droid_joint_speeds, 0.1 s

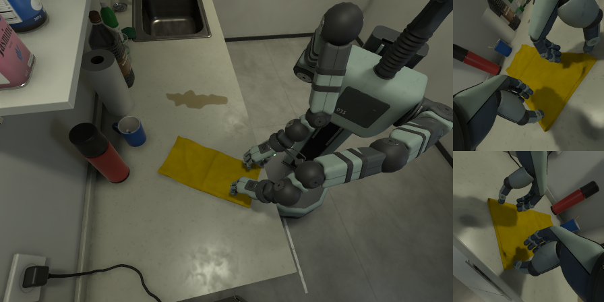R joints 151 -5 25 129 42 -3 56, 447 -196 46, 1 -1 -100, 73 -69 1, 35, tips 13 16 104, 18 64 105, 4 64 105, -10 64 102. L joints 103 -19 64 33 38 -45 -96, 558 -177 47, 1 -1 -100, -6 100 -1, 36, tips 13 -15 104, 17 -63 105, 3 -64 105, -11 -64 102. Torso joints 696. Camera 823 -136 755, -44 -22 -87, -55 83 7

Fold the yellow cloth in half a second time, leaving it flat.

[0.00, 0.00, 0.00, 0.00, 0.00, 0.00, 0.00, 0.56, 0.000, 0.000, 0.000, 0.000, 0.000, 0.000, 0.000, 0.000, 0.000, 0.000, 0.000, 0.000, 0.00, 0.00, 0.00, 0.00, 0.00, 0.00, 0.00, 0.56, 0.000, 0.000, 0.000, 0.000, 0.000, 0.000, 0.000, 0.000, 0.000, 0.000, 0.000, 0.000, 0.000]
